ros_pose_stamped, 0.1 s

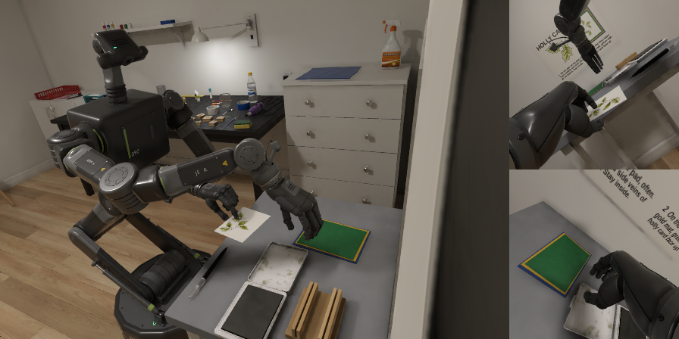R 742 -149 81, 0 2 -100, 100 0 0, 36, tips 15 21 125, 21 72 126, 4 72 125, -13 72 121, -27 75 109. L 492 -80 5, 66 -12 -75, -73 13 -67, 14, tips 15 -27 125, 15 -67 125, 6 -43 74, -10 -40 66, -21 -40 59. Base. Camera 971 -723 562, -45 77 -45, 89 45 -12
right_pose: {position: {x: 0.7420, y: -0.1491, z: 0.0806}, orientation: {x: -0.705, y: -0.709, z: -0.005, w: 0.008}}
right_gripper: {position: 0.0357}
right_thumb: {thumb_x: 0.0147, thumb_y: 0.0213, thumb_z: 0.1247}
right_index: {index_x: 0.0211, index_y: 0.0717, index_z: 0.1256}
right_middle: {middle_x: 0.0038, middle_y: 0.0722, middle_z: 0.1252}
right_ring: {ring_x: -0.0126, ring_y: 0.0723, ring_z: 0.1213}
right_little: {little_x: -0.0272, little_y: 0.0746, little_z: 0.1093}
left_pose: {position: {x: 0.4917, y: -0.0796, z: 0.0054}, orientation: {x: -0.600, y: 0.716, z: -0.273, w: 0.230}}
left_gripper: {position: 0.0137}
left_thumb: {thumb_x: 0.0151, thumb_y: -0.0265, thumb_z: 0.1245}
left_index: {index_x: 0.0153, index_y: -0.0670, index_z: 0.1251}
left_middle: {middle_x: 0.0064, middle_y: -0.0434, middle_z: 0.0744}
left_ring: {ring_x: -0.0100, ring_y: -0.0400, ring_z: 0.0662}
left_little: {little_x: -0.0210, little_y: -0.0395, little_z: 0.0594}
base: {forward: 0.0000, left: 0.0000, turn_left: 0.000}

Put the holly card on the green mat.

right_pose: {position: {x: 0.7418, y: -0.1492, z: 0.0807}, orientation: {x: -0.705, y: -0.709, z: -0.005, w: 0.008}}
right_index: {index_x: 0.0211, index_y: 0.0718, index_z: 0.1256}
right_middle: {middle_x: 0.0037, middle_y: 0.0723, middle_z: 0.1251}
right_ring: {ring_x: -0.0126, ring_y: 0.0724, ring_z: 0.1213}
right_little: {little_x: -0.0272, little_y: 0.0740, little_z: 0.1092}
left_pose: {position: {x: 0.4915, y: -0.0802, z: 0.0053}, orientation: {x: -0.599, y: 0.716, z: -0.273, w: 0.230}}
left_gripper: {position: 0.0081}
left_thumb: {thumb_x: 0.0151, thumb_y: -0.0325, thumb_z: 0.1245}
left_index: {index_x: 0.0153, index_y: -0.0630, index_z: 0.1251}
left_middle: {middle_x: 0.0063, middle_y: -0.0430, middle_z: 0.0741}
left_ring: {ring_x: -0.0102, ring_y: -0.0401, ring_z: 0.0656}
left_little: {little_x: -0.0212, little_y: -0.0391, little_z: 0.0591}
base: {forward: 0.0001, left: -0.0002, turn_left: 0.000}
